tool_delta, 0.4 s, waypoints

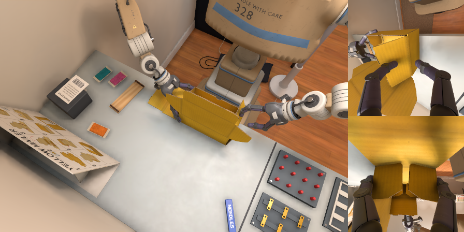R 64 840 426, 63 69 -35, 49 0 87, 126, tips 0 -78 144, 0 74 146. L 270 758 324, -58 80 16, 66 58 -48, 38, tips 0 29 146, 0 -26 146. Base. Camera 873, 1 91 41, 100 -1 0

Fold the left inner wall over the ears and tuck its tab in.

R504500504500501499494t500518506i500465507 L503489527481500500503t500500501i500497501 B500500500
